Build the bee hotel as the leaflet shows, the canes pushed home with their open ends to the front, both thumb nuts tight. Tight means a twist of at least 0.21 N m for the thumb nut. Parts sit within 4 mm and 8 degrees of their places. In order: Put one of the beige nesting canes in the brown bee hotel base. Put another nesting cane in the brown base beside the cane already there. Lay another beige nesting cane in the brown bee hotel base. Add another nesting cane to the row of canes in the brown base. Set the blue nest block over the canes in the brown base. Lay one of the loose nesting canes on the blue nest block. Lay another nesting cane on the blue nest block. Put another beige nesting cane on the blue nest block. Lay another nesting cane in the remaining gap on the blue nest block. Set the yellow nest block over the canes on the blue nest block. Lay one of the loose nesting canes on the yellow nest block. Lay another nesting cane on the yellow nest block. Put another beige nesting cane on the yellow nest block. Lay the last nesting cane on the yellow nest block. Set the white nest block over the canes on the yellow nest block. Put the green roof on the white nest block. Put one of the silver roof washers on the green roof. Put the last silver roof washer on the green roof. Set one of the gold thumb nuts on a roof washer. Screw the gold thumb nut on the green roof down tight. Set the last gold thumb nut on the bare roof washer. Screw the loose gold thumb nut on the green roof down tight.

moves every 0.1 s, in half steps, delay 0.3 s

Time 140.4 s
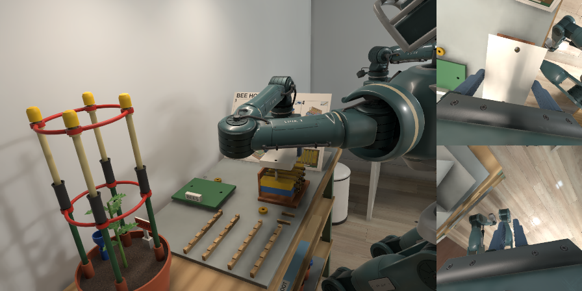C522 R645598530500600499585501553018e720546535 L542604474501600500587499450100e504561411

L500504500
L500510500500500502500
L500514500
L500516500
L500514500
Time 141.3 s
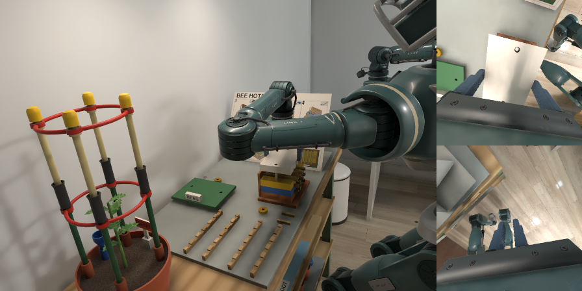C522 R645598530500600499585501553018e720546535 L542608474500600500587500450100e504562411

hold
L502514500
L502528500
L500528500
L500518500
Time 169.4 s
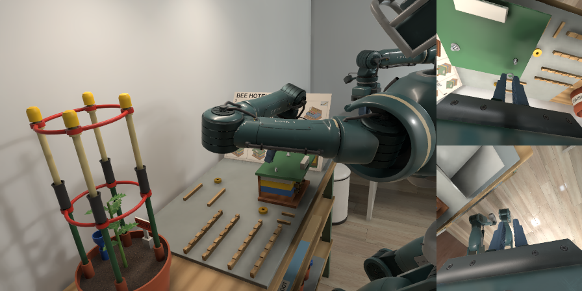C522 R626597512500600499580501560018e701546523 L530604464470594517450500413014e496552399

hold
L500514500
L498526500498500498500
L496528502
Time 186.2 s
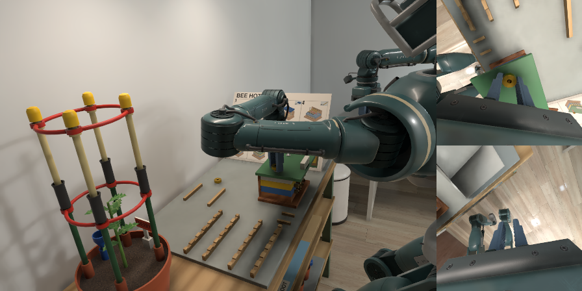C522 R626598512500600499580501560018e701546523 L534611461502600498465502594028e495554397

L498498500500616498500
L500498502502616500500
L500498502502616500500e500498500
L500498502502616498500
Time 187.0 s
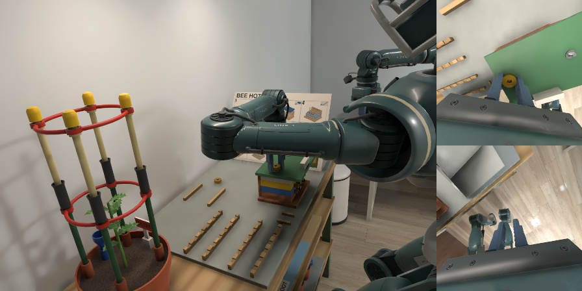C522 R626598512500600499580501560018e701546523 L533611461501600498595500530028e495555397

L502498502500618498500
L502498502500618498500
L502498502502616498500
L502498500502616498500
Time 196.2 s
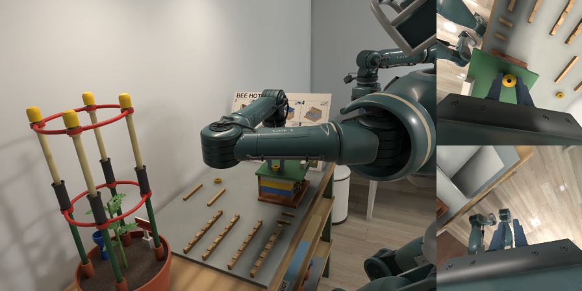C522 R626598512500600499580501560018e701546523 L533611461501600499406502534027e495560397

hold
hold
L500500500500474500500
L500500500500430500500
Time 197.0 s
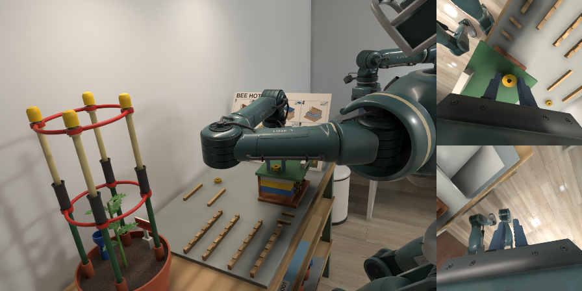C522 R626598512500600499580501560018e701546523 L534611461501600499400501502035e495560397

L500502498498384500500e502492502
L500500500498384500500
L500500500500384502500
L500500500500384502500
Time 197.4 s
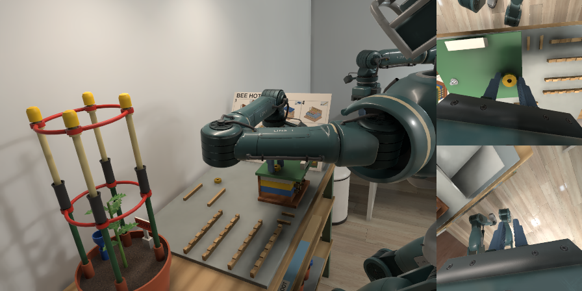C522 R626597512500600499580501560018e701547523 L534611461501600499432500427035e495559397

L500500500500382500500e500494498
L500500500500382500500
L500500500500384500500
L500500500500384500500
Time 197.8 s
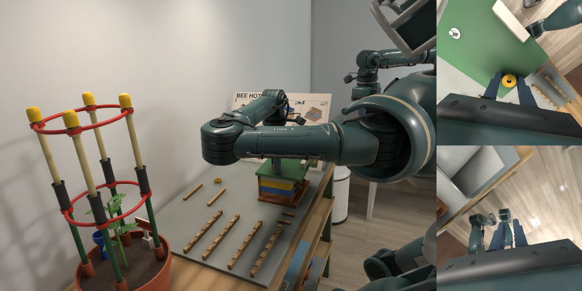C522 R626598512500600499580501560018e701547523 L534610461501600499510499400035e495558397

L500500500500382500500e502488500
L500500500498384500500
L500500500498384500500
L500500500498384502500
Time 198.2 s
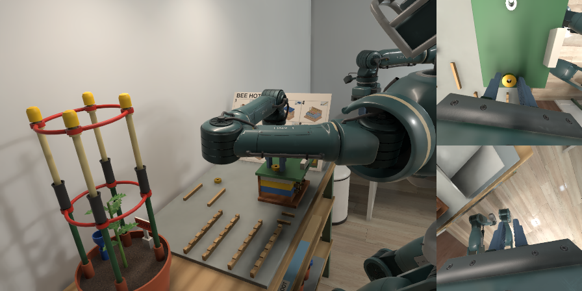C522 R626598512500600499580501560018e701546523 L533610461501600499581498441035e495557397

L500500498500384502500
L500500500500382502500e500492498
L500500500500384500500
L500500500500384500500
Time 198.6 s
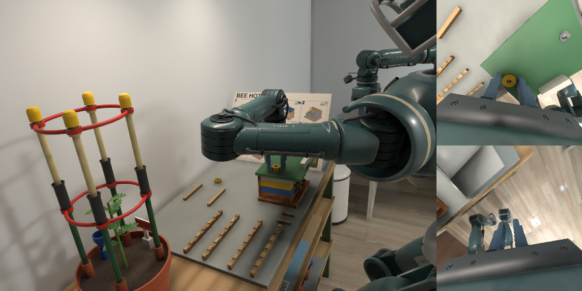C522 R626598512500600499580501560018e701546523 L534610461501600499595499532035e495556397

L500500500500384500500
L500500500498384500500e502490502
L500500500498384500500
L500500500500384502500
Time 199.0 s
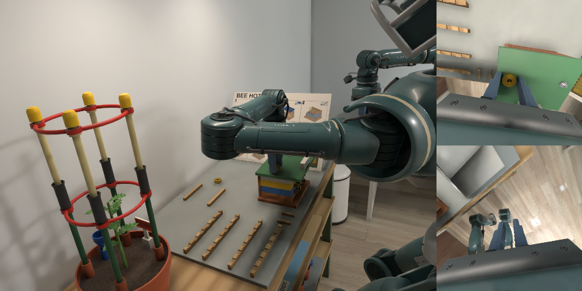C522 R626598512500600499580501560018e701546523 L533610461501600499548500588035e495555397

L500500500500408502500
L500500500500454500500
hold
hold
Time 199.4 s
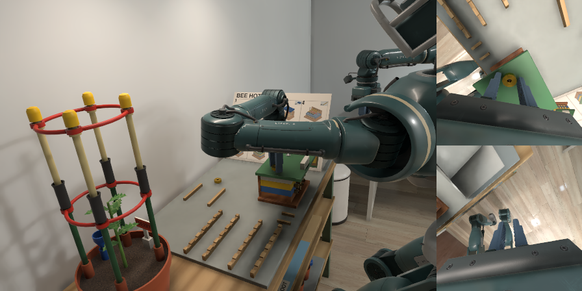C522 R626598512500600499580501560018e701546523 L534610461501600499468501595035e495554397

hold
hold
hold
L500502500
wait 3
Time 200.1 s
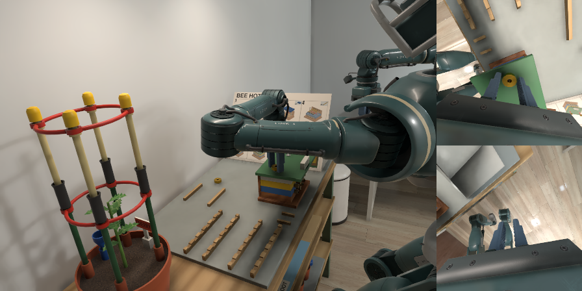C522 R626598512500600499580501560018e701546523 L534610461501600499458502591035e495554397

L500500500500500500487
L500502500500506500500
L500502500500546500500
L500502500500590500500e500498500
L500502500500612500500
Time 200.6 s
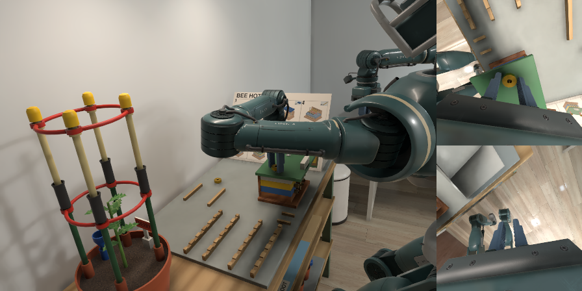C522 R626598512500600499580501560018e701546523 L534611461501600499458502591030e495554397

L500502500500616500494
L500502500500616498500
L500502500500616498500
L500502500500618498500e500500500
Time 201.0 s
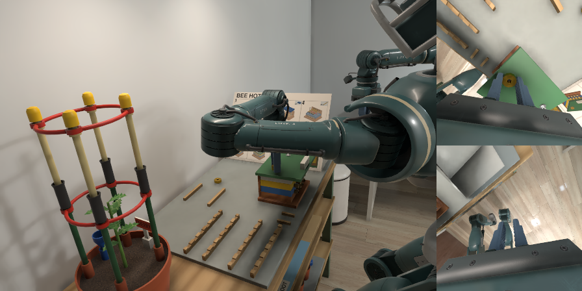C522 R626598512500600499580501560018e701546523 L534611461501600499509501600027e495554397

L500502500502618498500
L500502500502616498500
L500502502502616498500
L500500502500616498500
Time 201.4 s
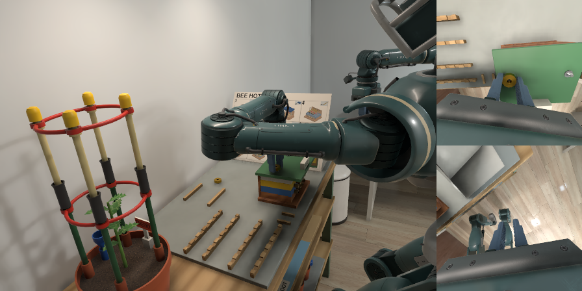C522 R626597512500600499580501560018e701546523 L533611461501600498586500550027e495555397

L500500502500616498500
L500500500502616498500e502498500
L500500500502618498500
L500500500500616500500
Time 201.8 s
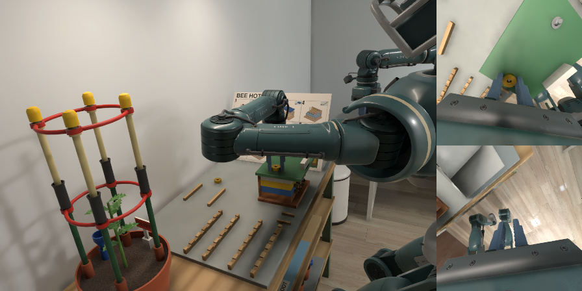C522 R626598512500600499580501560018e701546523 L533611461501600498598499479027e495557397

L500500500500618500500
L500500502500616498500
L502500500500616498500
L500500500502616500500e502500502
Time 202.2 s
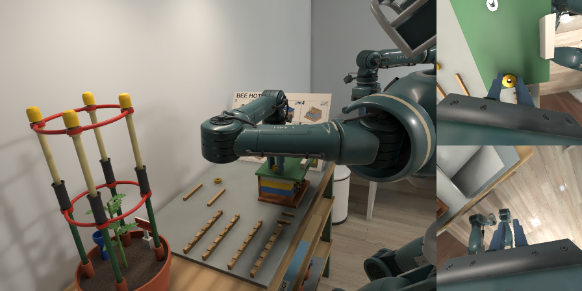C522 R626598512500600499580501560018e701546523 L533611461501600499549498413027e495557397

L500500500502618500500
L500500500500618498500
L500500500500618498500
L502500500500616498500e500498500
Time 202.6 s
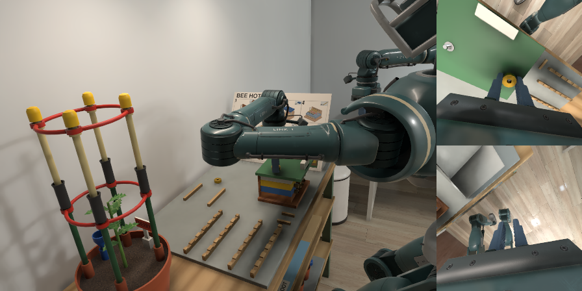C522 R626598512500600499580501560018e701546523 L533611461501600498468499405027e495558397

L500500500502614498500
L500500500500616498500
L500500500500610500500
L500500500500570500500
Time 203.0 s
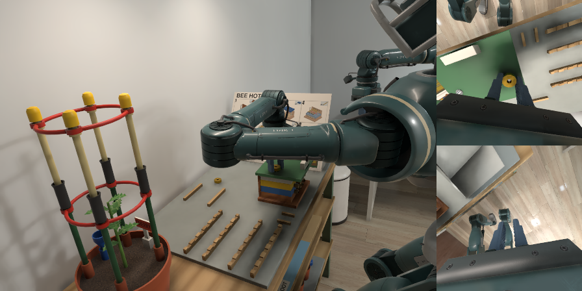C522 R626598512500600499580501560018e701546523 L533611461501600498408500462027e495559397

hold
L500500500500504500500
hold
L500500500500500500510
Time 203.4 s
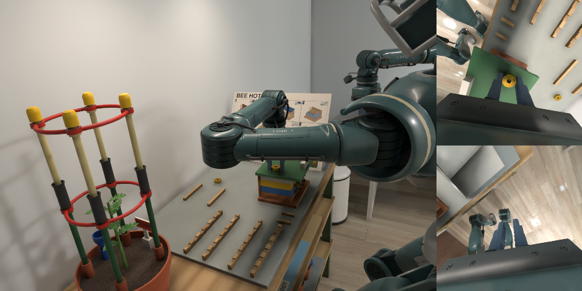C522 R626598512500600499580501560018e701546523 L533611461501600499405502532027e495560397

L500500500500500500508
hold
hold
L500500500500492500500
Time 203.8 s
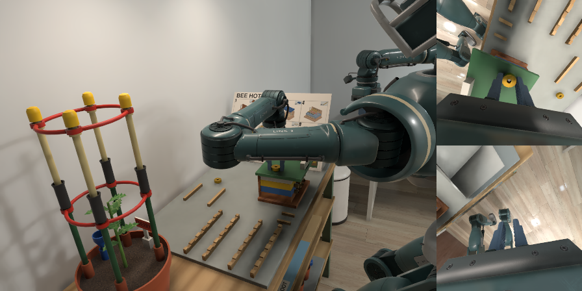C522 R626598512500600499580501560018e701546523 L533611461501600499406502533031e495560397

L500500500500452500500
L500500500500408500500e500494498
L500500500500386500500
L500500500500382500500
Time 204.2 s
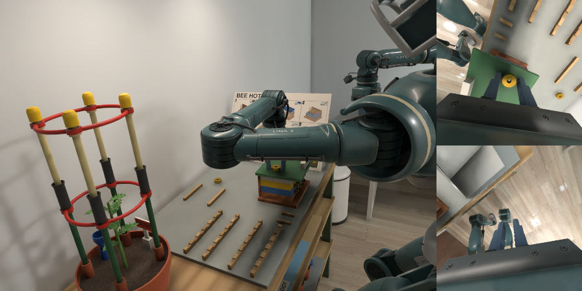C522 R626598512500600499580501560018e701546523 L533611461501600499405502532035e495560397

L500500500500380500500e500494498
L500500500498380500500
L500498500498380500500
L500500500498380500500e500496500
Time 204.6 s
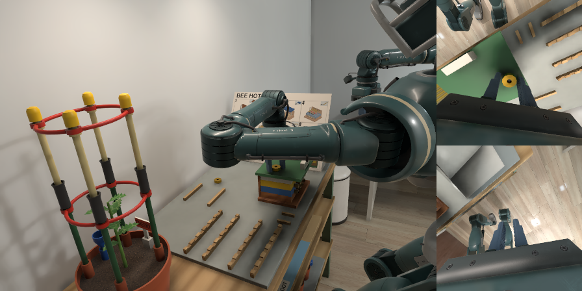C522 R626598512500600499580501560018e701546523 L533611461501600499409501459035e495560397

L500500500500378502500
L500500500500380502500
L500500500500380500500e502492500
L500500500500380500500
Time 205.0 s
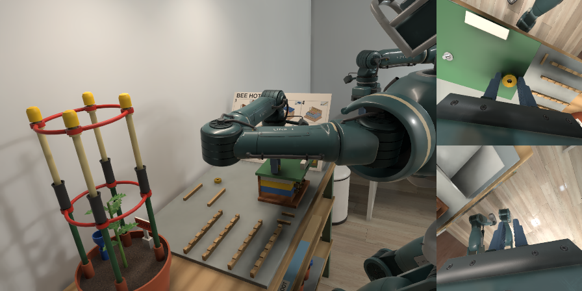C522 R626598512500600499580501560018e701546523 L533611461502600498474499404035e495558397

L500500500500380500500
L500500500500380500500
L500500500500380502500e500494500
L500500500498380502500
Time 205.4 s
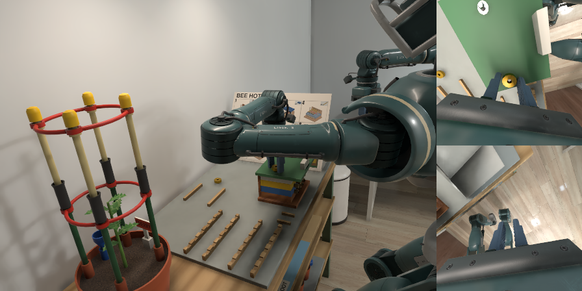C522 R626598512500600499580501560018e701546523 L533611461501600499557498418035e495557397

L500500500498380500500e502490502
L500500500500388500500
L500500500500428500500
L500500500500472500500
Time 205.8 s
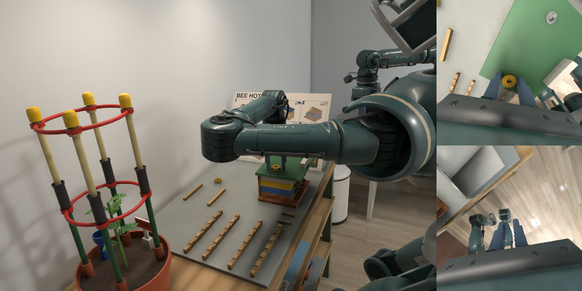C522 R626597512500600499580501560018e701546523 L534611461501600499600499491035e495556397

L500500500
hold
L500500500500502500465
hold
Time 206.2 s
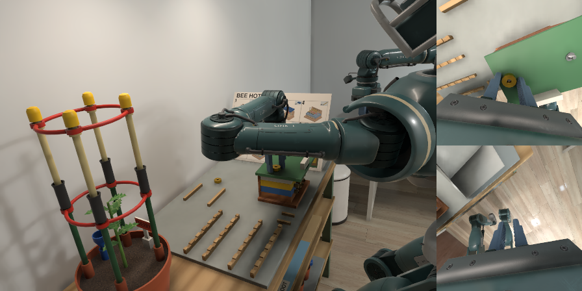C522 R626598512500600499580501560018e701546523 L533611461502600499590499543035e495556397

L500502500500508500500
L500502498500542500500
L500502498500580500500
L500502498500600500500
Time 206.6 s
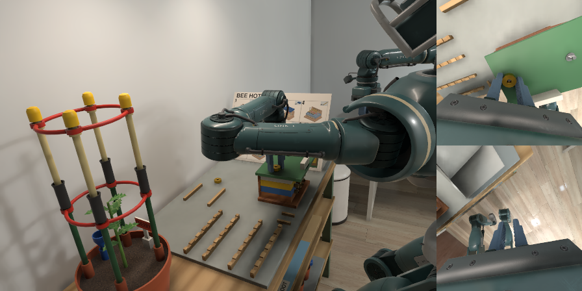C522 R626598512500600499580501560018e701546523 L533611461502600499590499543028e495556397

L500502500500606500500e498500498
L500502500500606500500
L500502500500606498500
L500504500500604498500
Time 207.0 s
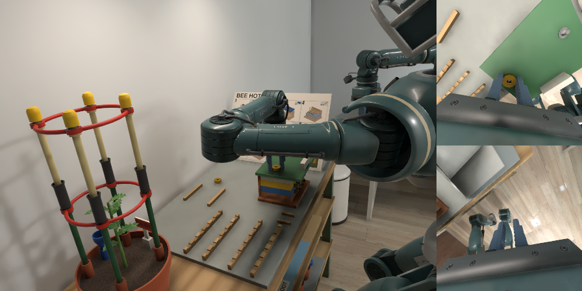C522 R626598512500600499580501560018e701546523 L533611461501600499600499497027e495557397

L500504500500604498500
L500504500500606498500e498500496
L500504500500606498500
L500504500500604500500
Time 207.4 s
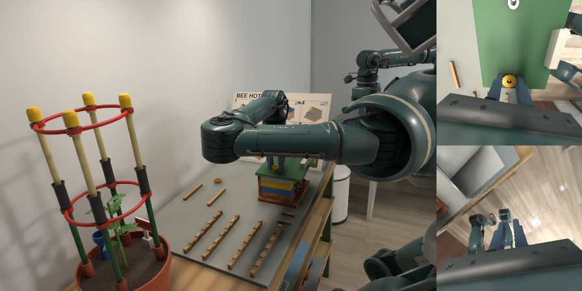C522 R626598512500600499580501560018e701546523 L533611461501600499570498428027e495557397

L500504500500596500500
L500504500500562500500
L500504500500526498500
hold
